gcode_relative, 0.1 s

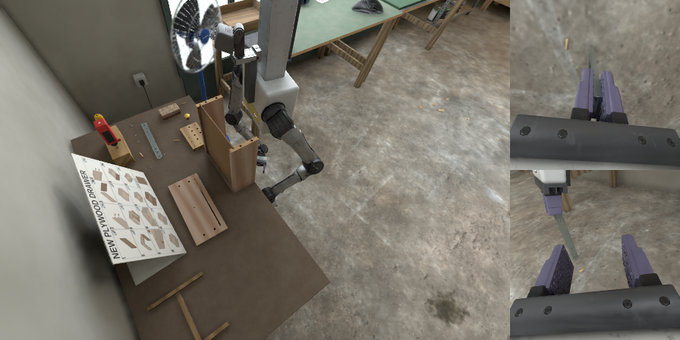R 56 105 272, 51 86 -6, 86 -51 2, 59. L 73 371 237, -26 5 -97, -1 100 6, 8. Base. Camera 503 888 1700, -25 -47 -85, -92 40 5

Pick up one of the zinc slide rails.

T1 G91 G1 X4.3 Y-4.6 Z-2.5 A-6.2 B1.4 C0.1 S49.5
T2 G91 G1 X3.0 Y-11.0 Z7.9 A-3.2 B-0.3 C-1.7 S0.0
